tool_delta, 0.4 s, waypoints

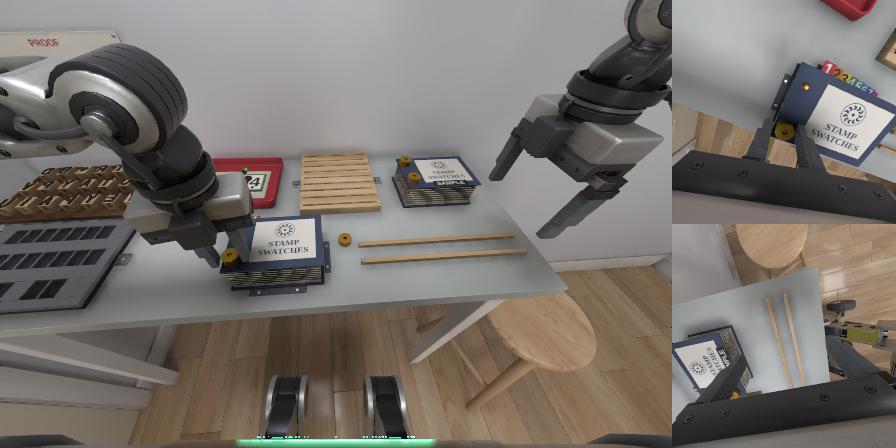R 270 219 243, 0 100 0, 7 0 -100, 110. L -156 274 181, 0 100 0, 97 0 26, 32. Base. Head 0 49. Camera 341, 0 75 66, 100 0 0

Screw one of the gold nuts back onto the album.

R500500500 L500500500500500398500 B500500500 E499500
